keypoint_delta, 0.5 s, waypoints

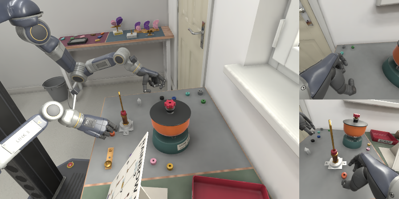R -221 531 547, 15 87 48, 95 -1 -30, 33, tips 15 14 124, 15 80 126, 6 43 74, -10 40 66, -22 39 59. L -11 492 748, 19 87 -46, -92 0 -39, 29, tips 16 -16 107, 16 -77 108, 6 -43 74, -10 -40 66, -21 -39 60. Base. Camera 585, -5 58 81, 100 8 0

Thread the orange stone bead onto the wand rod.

R504536509512499497489499504t500508500i500490500m500500500r500500500l500500499 L500500500496500498504500502t500500501i500500500m500500500r500500499l500500500 B500500500
